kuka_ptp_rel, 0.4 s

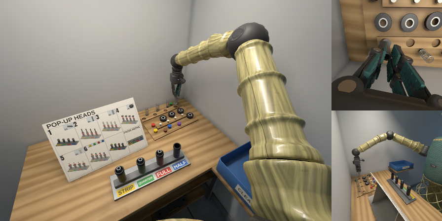R joints 118 29 23 64 -40 -62 13, 931 -441 154, 0 0 -100, 11 99 0, 13. Torso joints 652. Base. Camera 132 -34 712, 72 -30 -63, -38 -93 0

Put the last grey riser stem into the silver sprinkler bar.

PTP_REL {A1 12.48, A2 3.15, A3 -3.47, A4 21.12, A5 -5.36, A6 5.31, A7 5.29}
GRIP(6.0)
